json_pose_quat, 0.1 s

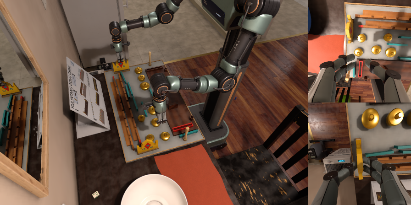R 578 -313 873, 0 1 -100, 1 100 1, 6, tips 0 -11 145, 12 12 146, -12 12 146. L 501 307 969, 0 0 -100, 0 -100 0, 23, tips 0 21 146, 12 -19 146, -12 -19 146. Base. Camera 702 856 1800, -19 -60 -77, -95 31 0
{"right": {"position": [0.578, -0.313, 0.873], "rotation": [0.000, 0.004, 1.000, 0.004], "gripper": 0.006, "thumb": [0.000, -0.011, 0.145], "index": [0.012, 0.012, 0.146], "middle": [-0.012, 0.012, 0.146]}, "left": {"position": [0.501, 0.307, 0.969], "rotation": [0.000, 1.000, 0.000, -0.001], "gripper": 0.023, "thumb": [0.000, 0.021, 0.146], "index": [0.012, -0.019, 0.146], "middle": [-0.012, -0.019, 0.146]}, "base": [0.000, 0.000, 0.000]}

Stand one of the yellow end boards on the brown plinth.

{"right": {"position": [0.560, -0.308, 0.901], "gripper": 0.000, "thumb": [0.000, 0.009, 0.134], "index": [0.012, -0.004, 0.139], "middle": [-0.012, -0.004, 0.139]}}
